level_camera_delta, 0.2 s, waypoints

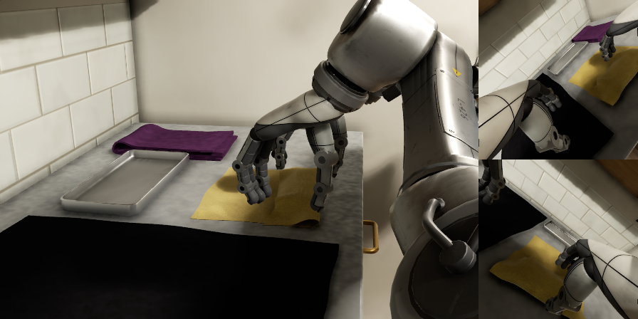R 110 292 837, -16 99 3, -97 -16 21, 71, tips 11 7 134, 25 94 136, 7 94 135, -11 95 131. L 60 253 613, 0 100 0, 88 0 -48, 59, tips 12 -13 134, 25 -88 136, 7 -89 135, -11 -90 131. Base. Camera 354, -1 32 95, 100 2 0

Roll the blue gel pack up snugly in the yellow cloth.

R499506500500500501501t500500500i500500500m500500500r500500500 L500500500500500500501t500500500i500500500m500500500r500500500 B500500500
